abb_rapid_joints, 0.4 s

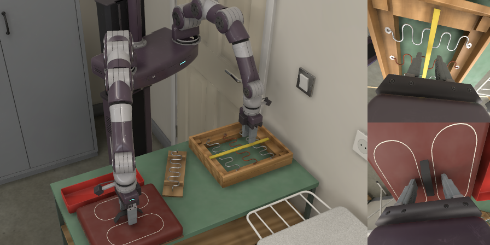R joints 39 76 7 48 0 49 -111, 481 -533 67, -1 0 -100, -95 32 1, 62. L joints -14 57 19 72 -1 32 -95, 520 71 80, 1 1 -100, 94 -33 0, 36. Torso joints 848. Base. Camera 1394 -1227 1257, -56 59 -58, 72 69 1
T_ROB_R: MoveAbsJ [39.3,76.2,6.8,48.1,0.0,49.2,-110.7], vmax, fine, tool0;
T_ROB_R: g_MoveTo 62.5;
T_ROB_L: MoveAbsJ [-14.4,56.8,19.0,71.6,-0.7,32.2,-94.6], vmax, fine, tool0;
T_ROB_L: g_MoveTo 36.0;
Set_torso [848.2];
Set_base [0.0,0.0,0.0];

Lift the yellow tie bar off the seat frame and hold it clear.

T_ROB_R: MoveAbsJ [39.4,75.7,7.1,48.7,0.0,48.9,-110.7], vmax, fine, tool0;
T_ROB_L: MoveAbsJ [-14.2,56.6,19.0,71.7,-0.7,32.2,-94.8], vmax, fine, tool0;
